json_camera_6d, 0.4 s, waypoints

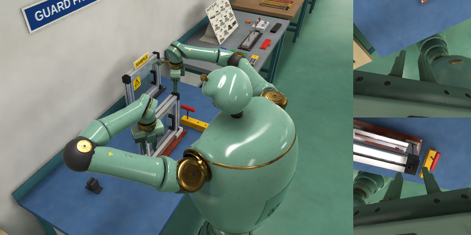R -6 -155 1502, -1 76 65, 3 -65 76, 42. L -104 122 1128, 1 76 66, 93 -25 28, 28. Base. Camera 1201, -1 -75 -66
{"right": {"position": [-0.006, -0.155, 1.502], "rotation": [-0.999, -0.031, 0.018, 0.034, -0.650, 0.760], "gripper": 0.042}, "left": {"position": [-0.104, 0.122, 1.128], "rotation": [-0.380, -0.605, 0.700, 0.925, -0.253, 0.284], "gripper": 0.028}, "base": [0.000, 0.000, 0.000]}

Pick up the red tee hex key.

{"right": {"position": [0.007, -0.162, 1.515], "rotation": [-0.890, 0.285, -0.356, -0.456, -0.585, 0.671], "gripper": 0.042}, "left": {"position": [-0.104, 0.122, 1.128], "rotation": [-0.380, -0.605, 0.700, 0.925, -0.253, 0.284], "gripper": 0.028}, "base": [0.000, 0.000, 0.000]}
